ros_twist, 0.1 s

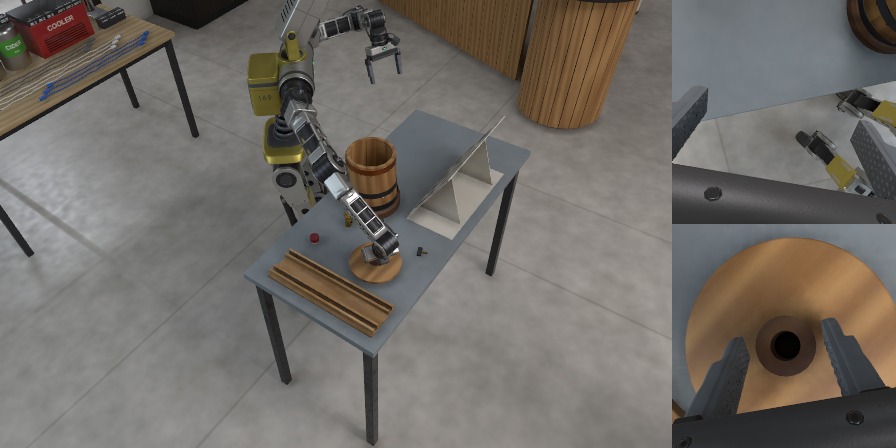R 281 -588 48, -12 49 -86, 97 26 1, 56. L 383 54 342, 16 -30 -94, -89 -45 -1, 110. Base. Camera 178 -1793 1499, -1 69 -73, 100 -4 -6

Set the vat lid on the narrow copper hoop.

right_twist: {linear: {x: -0.001, y: -0.001, z: -0.011}, angular: {x: 0.03, y: 0.01, z: -0.01}}
right_gripper: {position: 0.016}
left_twist: {linear: {x: 0.000, y: 0.000, z: 0.000}, angular: {x: 0.00, y: 0.00, z: 0.00}}
left_gripper: {position: 0.110}
cmd_vel: {linear: {x: 0.000, y: 0.000}, angular: {z: 0.00}}
